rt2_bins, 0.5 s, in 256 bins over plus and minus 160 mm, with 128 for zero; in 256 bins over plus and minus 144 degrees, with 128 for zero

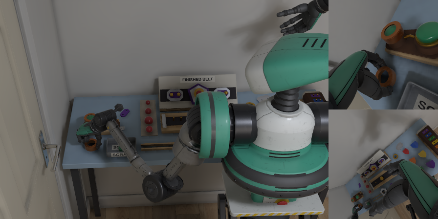R 440 -94 510, 10 91 -41, 57 -39 -73, 96, tips 15 -12 123, 21 106 124, 4 106 125, -13 107 122, -28 104 102. L 354 619 21, 0 1 -100, -59 -81 -1, 47, tips 16 -16 124, 24 -77 125, 6 -79 125, -10 -40 63, -21 -39 57. Base. Camera -868 374 1171, 78 -3 -63, -4 -100 0

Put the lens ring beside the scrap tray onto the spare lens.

0 128 128 128 128 128 128 0 128 128 128 128 128 128 128 128 128 128 128 128 128 128 128 157 109 171 128 128 140 169 127 139 132 129 123 129 128 124 130 128 128 124 128 128 125 128 128 128
